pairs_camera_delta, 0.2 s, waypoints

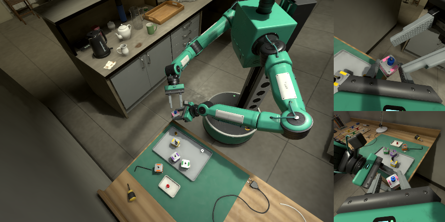R 54 -30 943, 10 99 -2, -99 10 3, 46. L 56 21 993, -71 16 68, 32 -79 52, 54. Camera 1735, -10 -57 -81

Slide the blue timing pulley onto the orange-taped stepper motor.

R: position x=-2 y=+5 z=+2 grip=-8 | L: position x=+0 y=+0 z=-1 rotation rx=+0.0 ry=-0.1 rz=+0.0 grip=-10
